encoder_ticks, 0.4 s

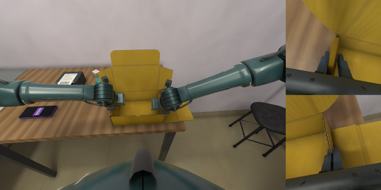R joints 101 25 -126 111 -130 58 -79, 491 -88 23, 53 4 -85, 7 -100 0, 3. L joints 84 39 -103 112 -135 72 -91, 504 137 35, 53 2 -85, 7 -100 2, 23. Torso joints 343. Base. Head 0 44. Camera 111 0 475, 72 0 -69, 0 -100 0
3193,2334,618,3316,566,2704,1145,3,3000,2489,874,3325,516,2865,1017,23,343,0,0,2048,2048,2549

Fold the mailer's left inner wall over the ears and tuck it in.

3190,2335,615,3317,560,2702,1144,0,3002,2492,872,3322,519,2874,1013,10,343,0,0,2048,2048,2549
